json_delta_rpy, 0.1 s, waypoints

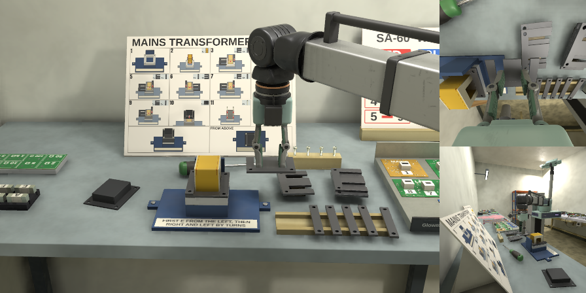R 521 -573 88, 0 0 -100, -100 -2 0, 31. Base. Camera 566 285 505, 6 -91 -41, -100 -6 -2

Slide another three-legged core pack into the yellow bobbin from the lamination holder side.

{"arm": {"position": {"x": 23.5, "y": 17.8, "z": -0.2}, "rotation": {"roll": 0.1, "pitch": 0.0, "yaw": 36.7}, "grip": 0.00}, "base": {"forward": 0.4, "left": 0.0, "turn_left": 0.0}}
